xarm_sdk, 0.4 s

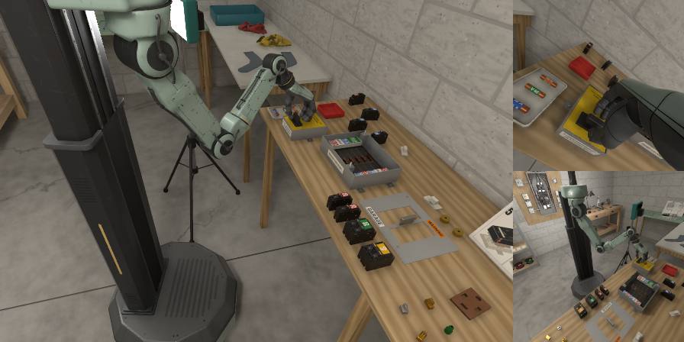R 517 396 85, 0 0 -100, 96 29 0, 31, tips 19 31 148, 27 82 150, 5 82 150, -16 82 145. Base. Camera 341 -741 735, 1 76 -65, 100 2 4
arm.set_servo_cartesian([517.3, 396.0, 85.3, -179.9, 0.1, 106.6])
arm.set_gripper_position(232)
arm.move_thumb(19.2, 31.1, 148.3)
arm.move_index(27.3, 81.6, 149.9)
arm.move_middle(5.3, 81.7, 150.1)
arm.move_ring(-16.0, 82.4, 145.4)
base.move(0.0, 0.0, 0.0)

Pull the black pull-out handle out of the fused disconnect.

arm.set_servo_cartesian([517.4, 396.0, 84.8, -179.9, 0.1, 106.6])
arm.set_gripper_position(163)
arm.move_thumb(19.2, 35.1, 148.3)
arm.move_index(27.3, 76.6, 149.9)
arm.move_middle(5.3, 75.7, 150.1)
arm.move_ring(-16.0, 77.4, 145.4)
